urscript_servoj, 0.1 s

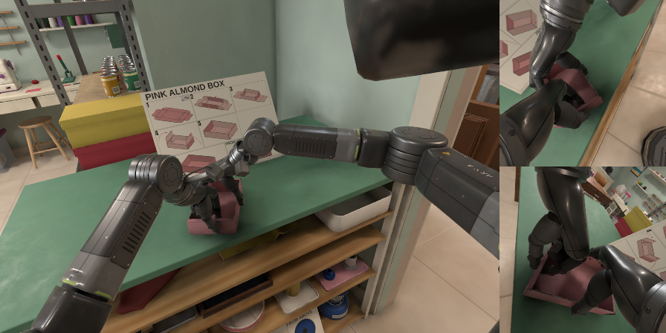R joints 93 31 -83 76 86 -52 -2, 645 -78 881, 6 7 -100, 69 72 9, 96, tips 4 -13 121, 22 115 120, 6 111 124, -10 115 118, -27 99 105. L joints 78 11 -56 74 68 -80 15, 570 -37 874, -26 -9 -96, -73 67 14, 0, tips 16 -39 123, 16 -57 124, 6 -45 65, -10 -42 58, -22 -41 53. Torso joints 199. Camera 117 113 1319, 74 -42 -52, -53 -85 -7
servoj([1.6252, 0.5373, -1.4427, 1.3205, 1.5092, -0.8995, -0.0397]) # right
rq_move(0) # right
set_thumb([0.004, -0.013, 0.121]) # right
set_index([0.022, 0.115, 0.120]) # right
set_middle([0.006, 0.111, 0.124]) # right
set_ring([-0.010, 0.115, 0.118]) # right
set_little([-0.027, 0.099, 0.105]) # right
servoj([1.3636, 0.1987, -0.9716, 1.2928, 1.1822, -1.4034, 0.2583]) # left
rq_move(255) # left
set_thumb([0.016, -0.039, 0.123]) # left
set_index([0.016, -0.057, 0.124]) # left
set_middle([0.006, -0.045, 0.065]) # left
set_ring([-0.010, -0.042, 0.058]) # left
set_little([-0.022, -0.041, 0.053]) # left
set_torso([0.199])

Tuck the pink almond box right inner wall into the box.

servoj([1.6211, 0.5320, -1.4510, 1.3167, 1.5050, -0.9053, -0.0448]) # right
rq_move(1) # right
set_thumb([0.003, 0.020, 0.124]) # right
set_index([0.021, 0.085, 0.129]) # right
set_middle([0.006, 0.096, 0.125]) # right
set_ring([-0.011, 0.108, 0.120]) # right
set_little([-0.028, 0.100, 0.105]) # right
servoj([1.3690, 0.1895, -0.9720, 1.2722, 1.1827, -1.4001, 0.2486]) # left
set_thumb([0.016, -0.044, 0.122]) # left
set_index([0.017, -0.054, 0.123]) # left
set_middle([0.006, -0.044, 0.070]) # left
set_ring([-0.009, -0.041, 0.062]) # left
set_little([-0.021, -0.040, 0.056]) # left
